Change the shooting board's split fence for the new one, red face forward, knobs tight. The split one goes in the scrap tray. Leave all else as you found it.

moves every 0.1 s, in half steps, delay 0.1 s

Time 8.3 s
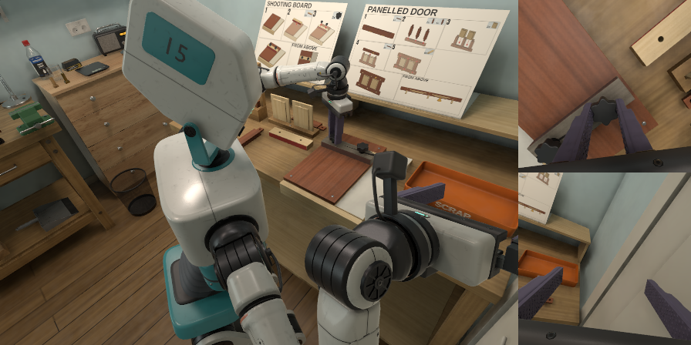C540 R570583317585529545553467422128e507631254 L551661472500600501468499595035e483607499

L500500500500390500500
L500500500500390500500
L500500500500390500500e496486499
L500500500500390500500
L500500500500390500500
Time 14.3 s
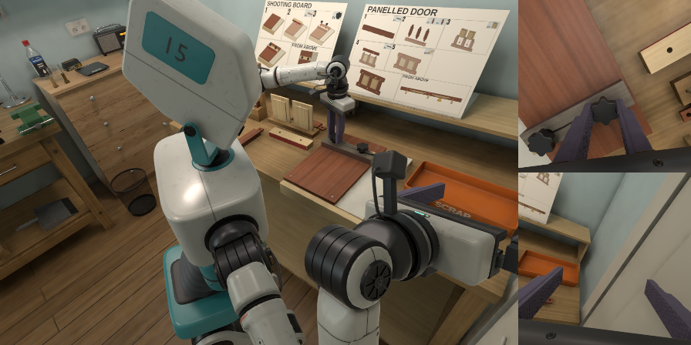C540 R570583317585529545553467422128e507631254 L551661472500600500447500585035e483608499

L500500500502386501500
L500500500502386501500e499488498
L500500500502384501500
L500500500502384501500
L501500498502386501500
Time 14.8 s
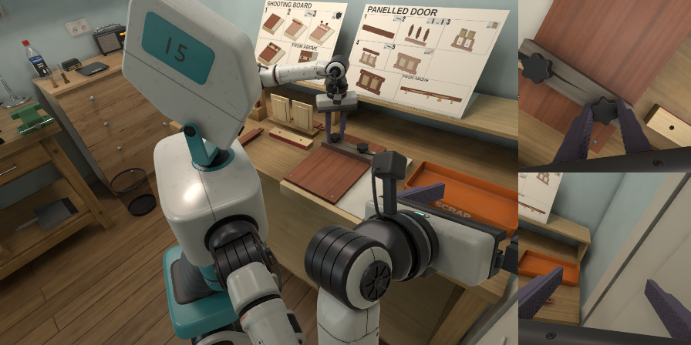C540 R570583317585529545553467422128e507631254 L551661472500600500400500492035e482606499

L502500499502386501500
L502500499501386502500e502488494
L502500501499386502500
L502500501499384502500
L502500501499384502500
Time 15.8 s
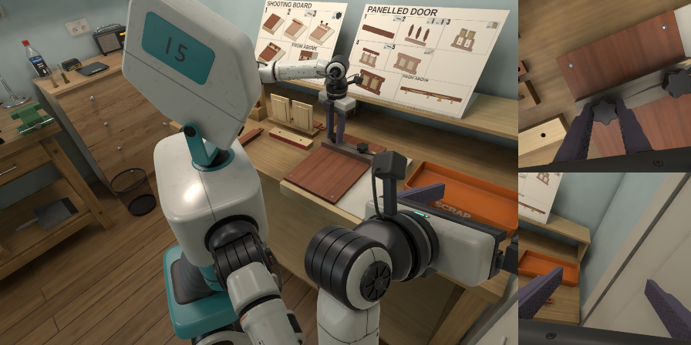C540 R570583316585529545553467422128e507631254 L551661472500600500563500422035e481601498

L502500501500386500500
L502500501500384500500
L502500501500384500500
L501500502500386500500
L501500502500394500514e497484495
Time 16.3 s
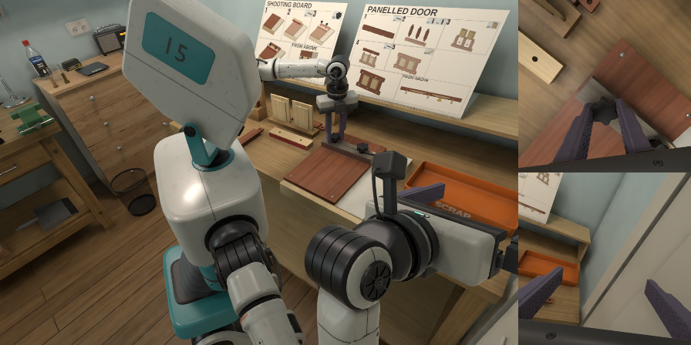C540 R570583317585529545553467422128e507631254 L551661472500600500598500520035e481598497

L501500502500432500500
hold
hold
hold
L501500498500500500500
hold
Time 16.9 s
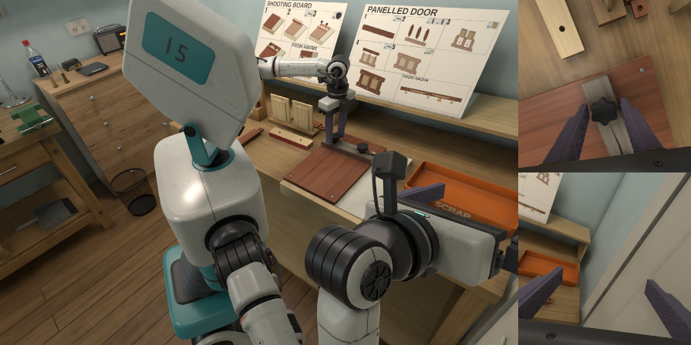C540 R570583317585529545553467422128e507631254 L551660472500600500582500557049e481596496

hold
hold
L498500499500548500500
L498500499500598500500
L499500502500614500500
L501500502500614500500
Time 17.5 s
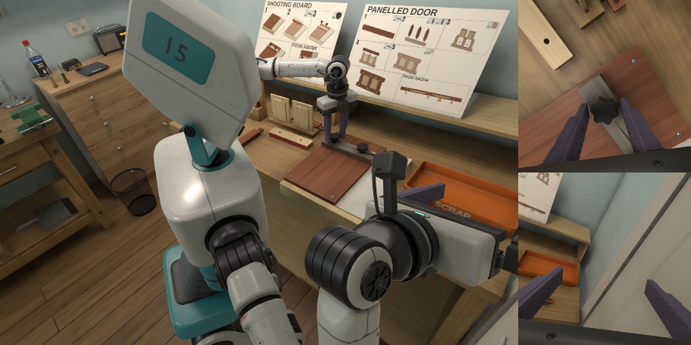C540 R570583317585529545553467422128e507631254 L551661472500600500597500525049e481597497

L500500500500614500500
L500500500500614500500
L500500500500614500500e502504501
L500500500500616500500
L500500500500616500500
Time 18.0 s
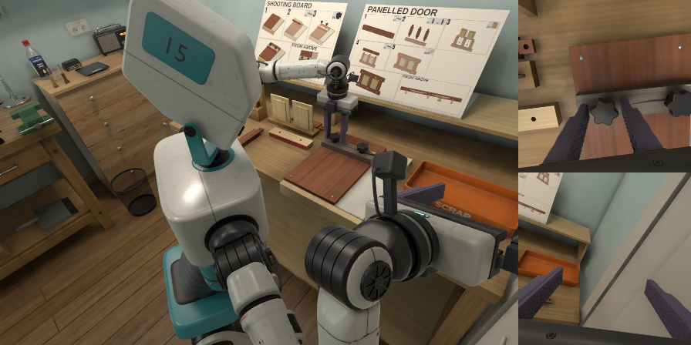C540 R570583317585529545553467422128e507631254 L551661472500600500567500426049e481600497

L500502500500614500500
L500500500500614500500
L500500500500614500500
L500500500499614502500
L500500500499614502500e502502499
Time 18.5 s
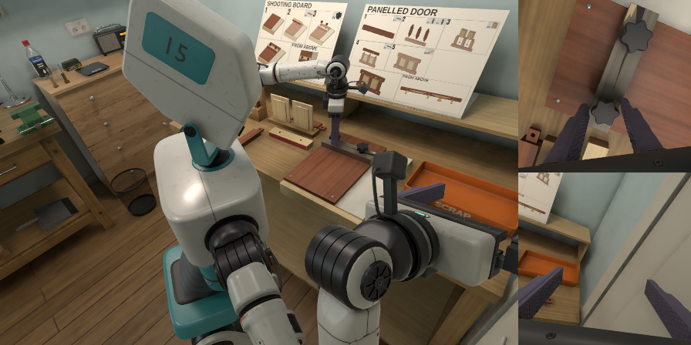C540 R570583317585529545553467422128e507631254 L551660472500600500465500406049e482603498

L501500498500616500500
L500500500500616500500
L500500500500614500500
L500500500498614499500
L500500500499614502500
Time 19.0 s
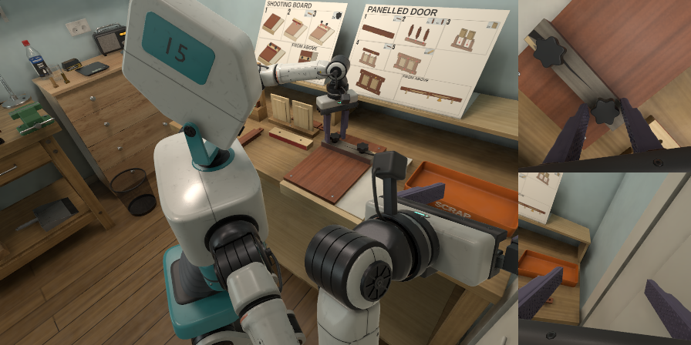C540 R571583317585529545553467422128e507631254 L551660472500600500401500488049e482605498

L500500500499614502500
L500500500500614500500e500500500
L500500500500614500500
L500500500500616500500
L500502500500608500477
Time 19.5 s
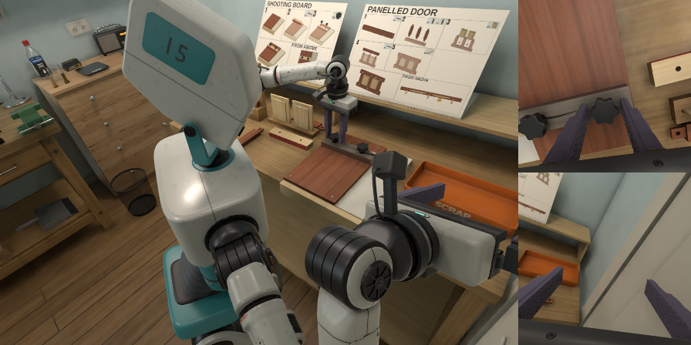C540 R570583317585529545553467422128e507631254 L551660472500600500443500582049e483607498

L500500500500566500500
L500500500500522500500
hold
hold
L500500500
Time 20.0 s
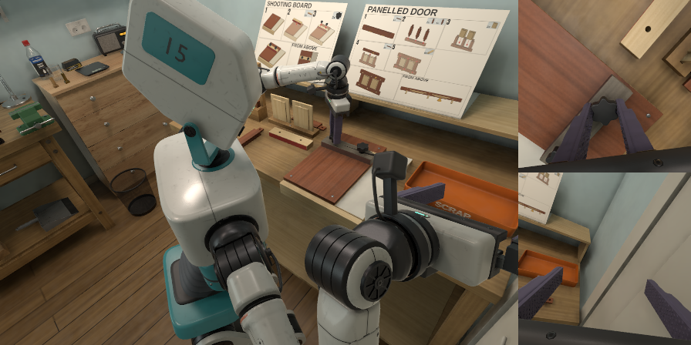C540 R570583317585529545553467422128e507631254 L551661472500600500492500600036e483608498

L500500500500492500500
L500500500500452500500
L500500500500408500500
L500500500500388500500
L500500500500386500500e498488499
